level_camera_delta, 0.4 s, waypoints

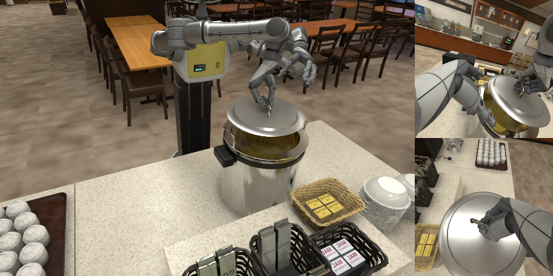R 218 411 768, 42 86 -29, -90 42 -8, 0, tips 19 53 131, 25 60 136, 5 47 131, -12 49 130. L 333 380 936, -57 61 -55, -63 11 77, 104, tips 9 10 133, 25 -112 135, 7 -113 135, -11 -113 131. Camera 857, 0 58 81, 100 -1 0

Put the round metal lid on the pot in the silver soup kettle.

R518506505500500499501t502525486i495471485m500498499r500500499 L499500500500500500500
